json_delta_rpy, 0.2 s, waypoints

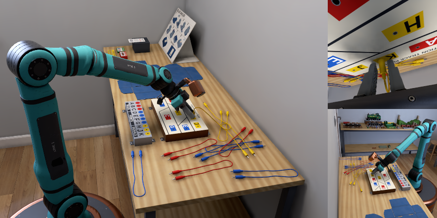R 664 60 860, 56 -33 -76, 50 87 -1, 21. Camera 20 -981 1604, 37 78 -51, 90 -43 1

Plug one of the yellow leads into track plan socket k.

{"arm": {"position": {"x": 1.2, "y": -0.7, "z": 0.5}, "rotation": {"roll": 1.0, "pitch": 0.4, "yaw": 0.1}, "grip": 0.20}}
